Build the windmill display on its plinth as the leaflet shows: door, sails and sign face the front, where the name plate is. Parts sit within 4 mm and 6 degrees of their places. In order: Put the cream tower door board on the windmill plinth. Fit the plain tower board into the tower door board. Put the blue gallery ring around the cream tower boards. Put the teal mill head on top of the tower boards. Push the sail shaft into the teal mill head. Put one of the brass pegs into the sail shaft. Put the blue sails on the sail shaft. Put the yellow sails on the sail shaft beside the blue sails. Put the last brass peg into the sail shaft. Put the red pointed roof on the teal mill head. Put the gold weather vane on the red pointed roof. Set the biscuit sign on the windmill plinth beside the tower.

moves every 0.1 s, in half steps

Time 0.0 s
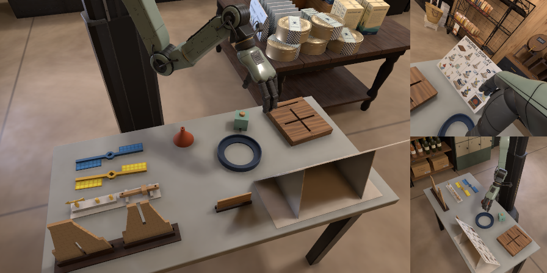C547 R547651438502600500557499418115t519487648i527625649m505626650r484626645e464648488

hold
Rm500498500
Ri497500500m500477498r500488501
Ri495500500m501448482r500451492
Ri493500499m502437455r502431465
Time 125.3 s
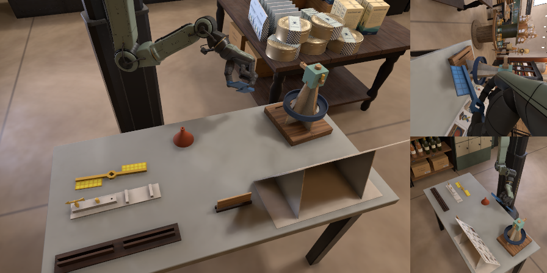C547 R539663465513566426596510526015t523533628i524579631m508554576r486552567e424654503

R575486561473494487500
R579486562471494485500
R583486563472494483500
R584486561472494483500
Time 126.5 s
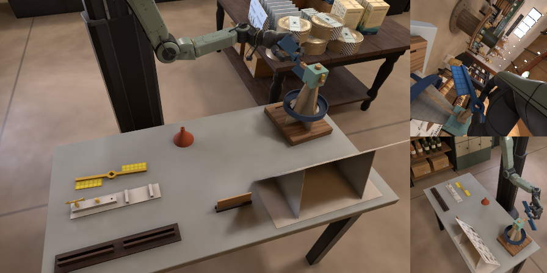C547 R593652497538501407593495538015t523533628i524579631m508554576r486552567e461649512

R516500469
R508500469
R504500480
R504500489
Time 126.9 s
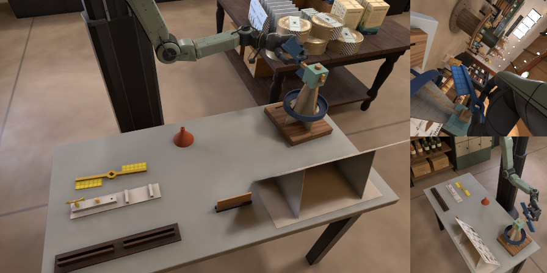C547 R595652493538502408592495538015t523533628i524579631m508554576r486552567e462649510

R502500494
hold
hold
hold
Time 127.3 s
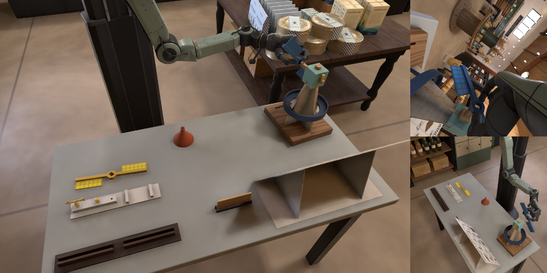C547 R595652492538502408592495538015t523533628i524579631m508554576r486552567e462649510

R502500494497502503500i502484492
R505500491496502505500
R505498489
R503498490
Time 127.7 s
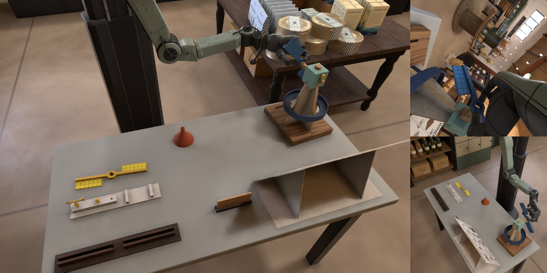C547 R596652490537501407593498537015t523533629i523579630m508554576r486552567e463649510

R500498492
R502500492
R502500492
R502500492
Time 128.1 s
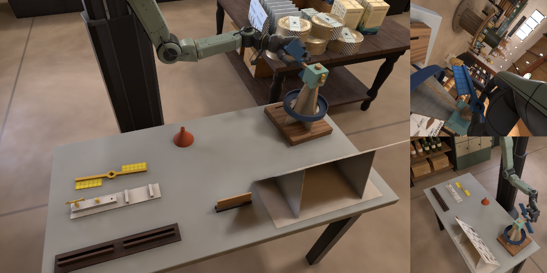C547 R597652488537501407593498537015t524533629i523579630m508554576r486552567e464649510

R504500489
R505500483
R510500476
R511500470
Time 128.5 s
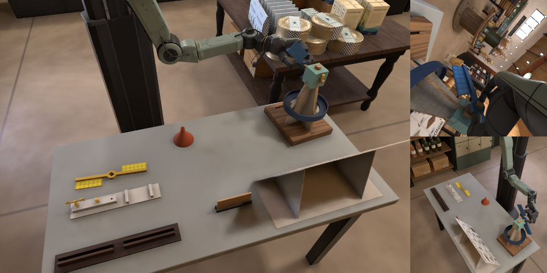C547 R598652485537501407593498537015t524533629i523579630m508554576r486552567e464649509

R511500472
R507500477
R504498487
hold
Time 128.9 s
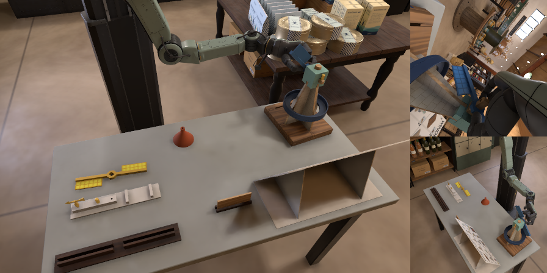C547 R600652480537501407593498537015t524533629i523579630m508554576r486552567e466648507

hold
hold
R500500500500502500500t500507498i502492497
Rt501500500i500499500
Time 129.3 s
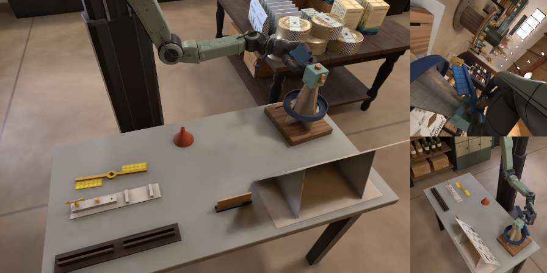C547 R600652480537501407593498536015t524533629i523579631m508554576r486552567e466648508

Rt500499500i500501500
hold
Rt500499500
Rt500498500i500501500
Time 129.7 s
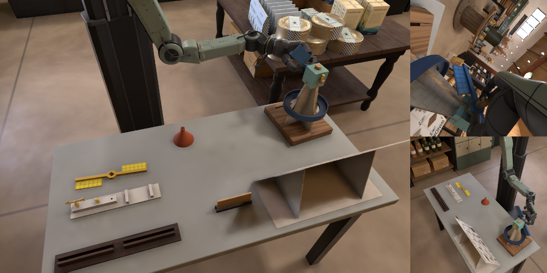C547 R600652480536501407593498536017t524531629i523581631m508554576r486552567e466648508

Rt499494501i499505499m500500501r500500501
Rt499491501i499509499m500499506r500498505
Rt499495500i499506500m500498509r500499506
Rt499499499m500498509r500499506
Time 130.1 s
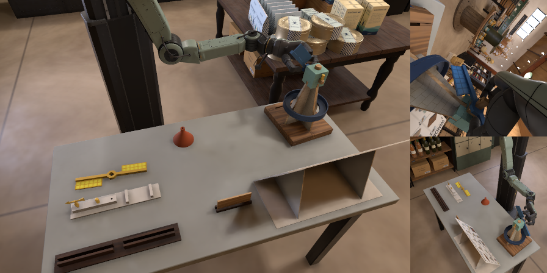C547 R600652480536501407593498536028t523523629i522589630m508552583r486551573e466648508

R494500513m500500507r500499506
R487500536i500499500r500498505
R478500552m500501503r500498504
R472500558504502501500r500499502
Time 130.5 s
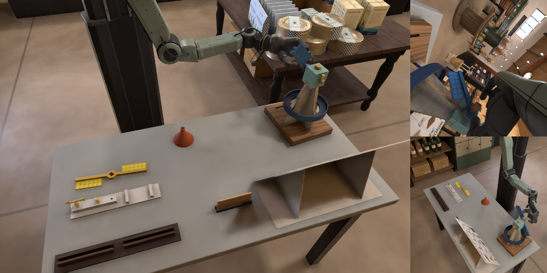C547 R596652488537502407593498536027t522524629i522588630m508552589r487548579e464649509

R452504546510504501500
R423510518520508504500
R406516494527512508500
R400516479528512511500
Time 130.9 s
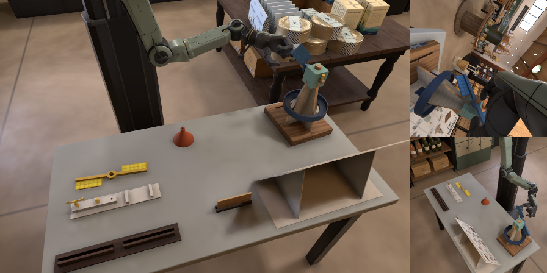C547 R582655492532515406595496531027t522524629i522588630m508553590r487548579e454652509

R401516469528514511500
R403518462528516511500
R407518455529516513500
R410518447531516514500
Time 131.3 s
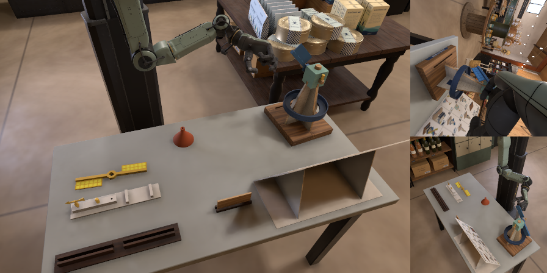C547 R557660483519541411598500521027t522524629i522588630m508553590r487548579e439654504

R414518440532516512500
R418518435532518512500
R421516430532518512500
R424518426530518511500
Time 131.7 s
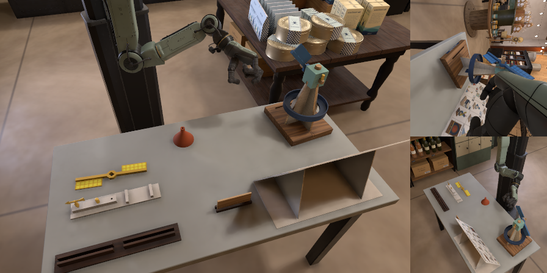C547 R539665468504563422599505509027t522524629i522588630m508553590r487548579e427654501

R431518426529518509500
R436516428527518508500
R442516432524516505500
R443518434522516505500
